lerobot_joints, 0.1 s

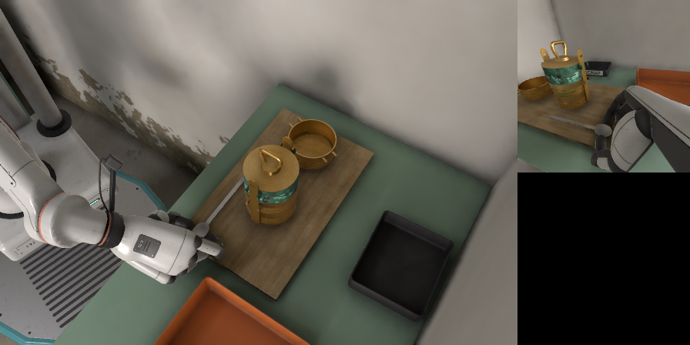R joints -7 -4 136 66 41 -68, 488 239 13, -15 57 -81, 96 26 0, 20, tips 24 37 155, 24 95 157, 9 63 96, -14 59 85, -31 57 78. Torso joints 309. Base. Camera 902 65 908, -42 33 -84, 65 76 -3
{"j1.pos": -6.7, "j2.pos": -4.4, "j3.pos": 136.0, "j4.pos": 66.4, "j5.pos": 40.6, "j6.pos": -68.4, "grip.pos": 15, "thumb_x.pos": 24.0, "thumb_y.pos": 37.4, "thumb_z.pos": 154.6, "index_x.pos": 24.2, "index_y.pos": 94.8, "index_z.pos": 156.8, "middle_x.pos": 9.0, "middle_y.pos": 62.8, "middle_z.pos": 96.0, "ring_x.pos": -14.1, "ring_y.pos": 58.9, "ring_z.pos": 85.2, "little_x.pos": -31.2, "little_y.pos": 57.0, "little_z.pos": 78.1, "t1.pos": 308.7, "forward.pos": 0.0, "left.pos": 0.0, "turn_left.pos": 0.0}

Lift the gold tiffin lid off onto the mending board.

{"j1.pos": -6.7, "j2.pos": -4.4, "j3.pos": 136.0, "j4.pos": 66.4, "j5.pos": 40.6, "j6.pos": -68.4, "grip.pos": 15, "thumb_x.pos": 24.0, "thumb_y.pos": 38.4, "thumb_z.pos": 154.6, "index_x.pos": 24.1, "index_y.pos": 95.4, "index_z.pos": 156.8, "middle_x.pos": 9.0, "middle_y.pos": 62.8, "middle_z.pos": 104.0, "ring_x.pos": -14.1, "ring_y.pos": 56.9, "ring_z.pos": 92.2, "little_x.pos": -29.8, "little_y.pos": 56.2, "little_z.pos": 82.2, "t1.pos": 308.7, "forward.pos": 0.1, "left.pos": 0.0, "turn_left.pos": 0.0}
